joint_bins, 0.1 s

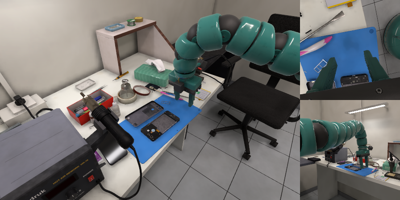R joints -11 32 -26 3 -3 -36 109, 567 282 52, 10 -11 -99, -74 -67 0, 53. Torso joints 534. Camera 75 454 472, 77 -6 -64, -9 -100 -2

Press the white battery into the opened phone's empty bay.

133 128 127 128 127 128 126 161 128
